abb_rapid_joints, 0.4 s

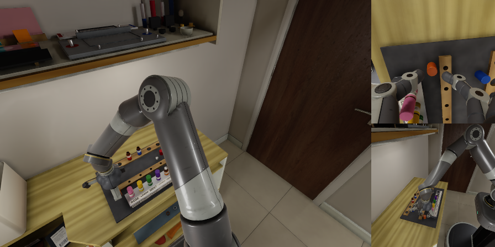R joints 15 40 40 114 -56 44 47, 546 152 68, 7 0 -100, 100 -7 7, 35, tips 0 -30 176, 30 125 157, 0 28 178, -30 124 157. Torso joints 763. Base. Camera 10 110 841, 64 -42 -64, -56 -83 0
MoveAbsJ [14.7,40.2,39.9,114.0,-56.3,44.2,46.6], vmax, fine, tool0;
g_MoveTo 35.0;
Set_thumb [0.0,-30.2,176.1];
Set_index [30.3,124.6,156.9];
Set_middle [0.0,28.0,178.4];
Set_ring [-30.3,124.4,157.0];
Set_torso [762.5];
Set_base [0.0,0.0,0.0];

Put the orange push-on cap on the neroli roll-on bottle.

MoveAbsJ [13.2,42.3,38.1,114.0,-58.2,41.9,49.5], vmax, fine, tool0;
g_MoveTo 35.4;
Set_thumb [0.0,-30.3,176.0];
Set_index [30.3,125.0,156.6];
Set_middle [0.0,27.3,178.3];
Set_ring [-30.3,124.5,156.9];
Set_base [0.1,0.0,0.0];
